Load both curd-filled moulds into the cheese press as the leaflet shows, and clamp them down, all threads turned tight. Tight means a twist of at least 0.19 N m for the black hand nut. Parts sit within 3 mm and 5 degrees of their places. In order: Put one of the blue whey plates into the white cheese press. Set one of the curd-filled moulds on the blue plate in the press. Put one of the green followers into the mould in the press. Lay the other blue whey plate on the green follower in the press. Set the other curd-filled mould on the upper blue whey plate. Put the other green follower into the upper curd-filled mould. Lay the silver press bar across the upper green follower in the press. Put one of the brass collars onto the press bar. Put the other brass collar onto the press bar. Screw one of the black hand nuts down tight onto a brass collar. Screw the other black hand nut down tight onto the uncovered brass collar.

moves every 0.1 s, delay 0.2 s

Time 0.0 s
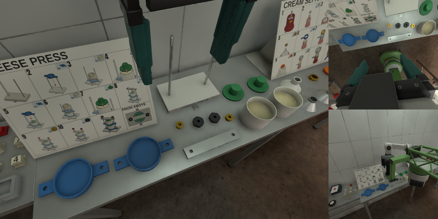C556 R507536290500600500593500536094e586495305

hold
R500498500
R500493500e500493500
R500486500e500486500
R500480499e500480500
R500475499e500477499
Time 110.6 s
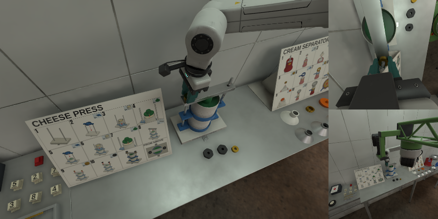C555 R525604334497600506534507406027e602521308

hold
R500499500
hold
hold
hold
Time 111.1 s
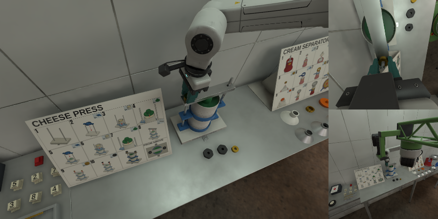C555 R525604334497600506534507406036e602521307

hold
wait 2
R500487499499500499500
R501475499497500498503
R503469498496500498500
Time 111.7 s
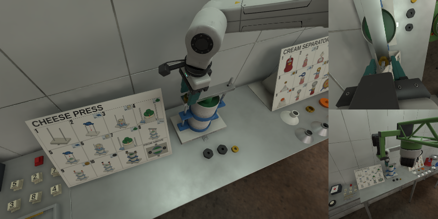C555 R525604334497600506534506406044e602520307

R507471496496500498500
R519479491497500499500
R532488486
R544495482
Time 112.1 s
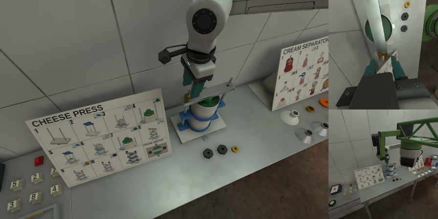C555 R527592333500600501535501406047e604513305

R549498479e544498468
R550508479
R548519480
R541533483
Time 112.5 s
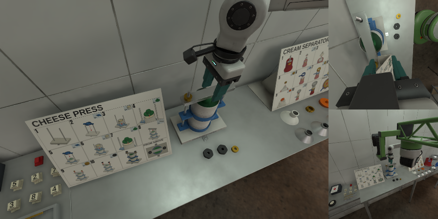C555 R545590325500600500534500406047e622512293

R533542485
R528547488
R526549489
R525550489
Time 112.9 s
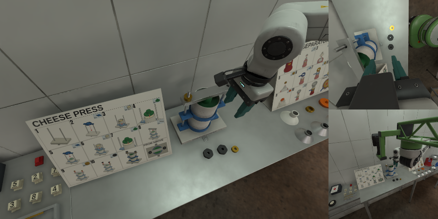C555 R561605318500600500534500406047e632521283

R525550490
R525550490
R525549490
R522543491
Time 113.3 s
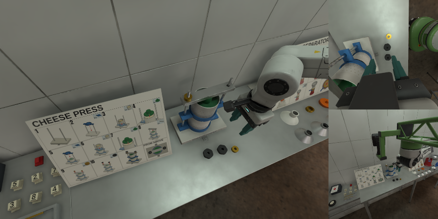C555 R572626314500600500534500406047e637532276

R517534492
R512523494
R507514497e502510494
R503506499e501505497
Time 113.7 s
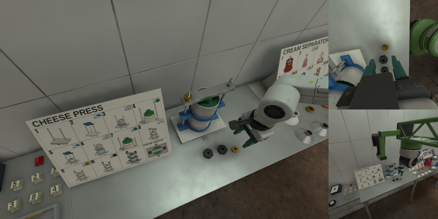C555 R580643310500600500534500406047e639540272

R501501500e500502499
hold
hold
hold
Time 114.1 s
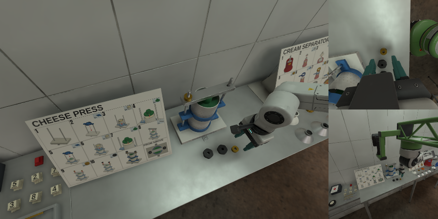C555 R582645309500600500535500406047e639541271

R500510500
R500521499
R499530499
R500532499
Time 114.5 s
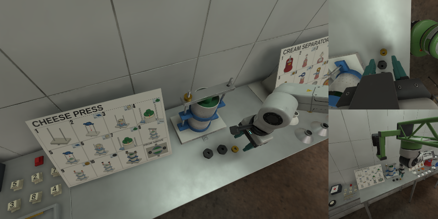C555 R582650309500600500534500406047e638544271

R500530499
R500524499
R500517500e496514499
R500511500e497511498
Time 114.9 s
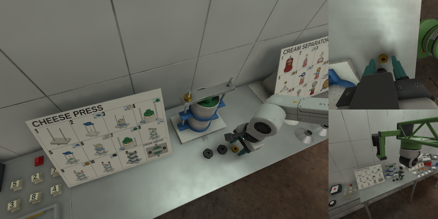C555 R582662309500600500535500406047e635552272

R500506500
hold
hold
R501499500500500499460
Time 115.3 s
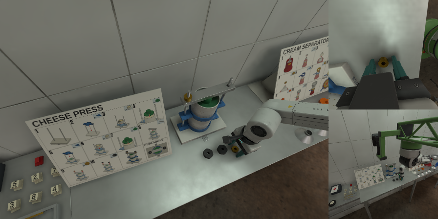C555 R581665309500600500534500406047e634555271

R501499500500500499460
R500500500500500500460
hold
R500500500500500500460
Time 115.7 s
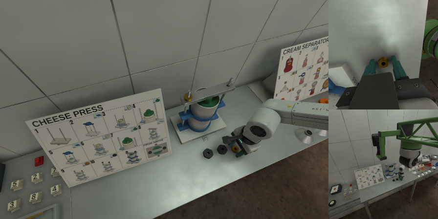C555 R582665309500600500535500406040e634555272

hold
hold
hold
hold
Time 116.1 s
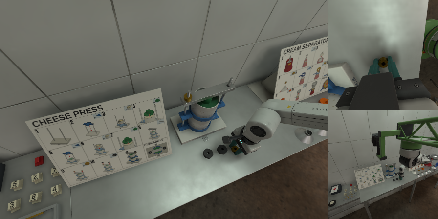C555 R582665309500600500535500406027e634555272

hold
R499488500
R499476502
R498465507
R496459513
R494453518e502473508
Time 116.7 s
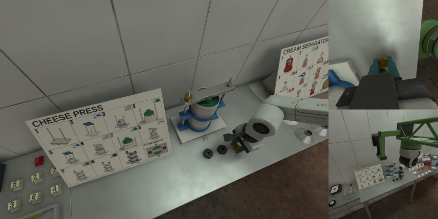C555 R581657310500600500534500406027e636549272

R493451520
R493450521
R493450521
R493450521
